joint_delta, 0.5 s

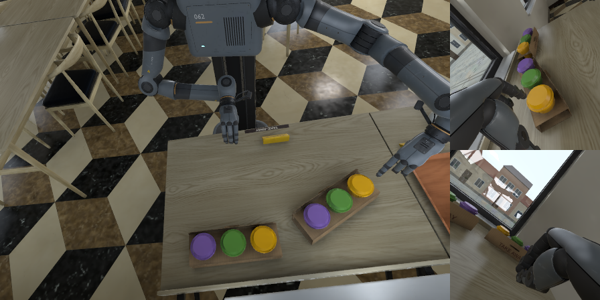R joints 17 29 -84 115 -53 -81 91, 396 50 109, 58 7 -81, 81 9 58, 0, tips 17 40 124, 24 52 125, 6 51 124, -13 52 121. L joints 12 71 1 68 102 -79 -66, 505 581 151, 1 -2 -100, -69 73 -2, 71, tips 17 13 122, 29 -105 124, 6 -44 75, -13 -40 67. Torso joints 664. Base. Camera 932 165 881, -53 -16 -83, -12 99 -11

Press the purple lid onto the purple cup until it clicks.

R501497499498501502498501t500503499i500498499m500500500r499500500 L491491493570494505523499t499500500i500500500m500501500r500500500 B533501547
